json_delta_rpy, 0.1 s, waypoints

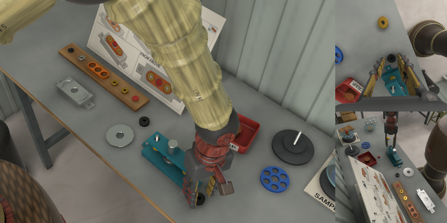R 506 -99 35, 0 0 -100, -98 17 0, 42. Camera 176 -401 867, 37 52 -77, 84 -54 4

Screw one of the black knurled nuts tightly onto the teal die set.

{"arm": {"position": {"x": -0.3, "y": -0.3, "z": -7.0}, "rotation": {"roll": 0.2, "pitch": -0.2, "yaw": 0.2}, "grip": 0.15}}
